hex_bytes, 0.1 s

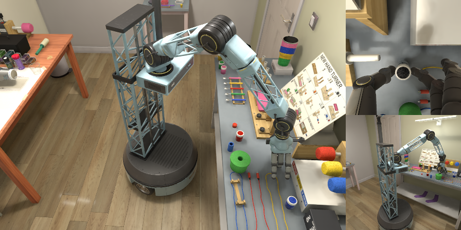R 491 1076 758, 13 99 -1, -13 0 -99, 35, tips 0 -31 175, 30 102 173, 0 28 178, -30 103 173. Base. Camera 1132, -2 70 71, 100 3 0

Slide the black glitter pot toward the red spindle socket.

81B86F7F9800800800DD68008008008007DE80B800800800800800800800800800
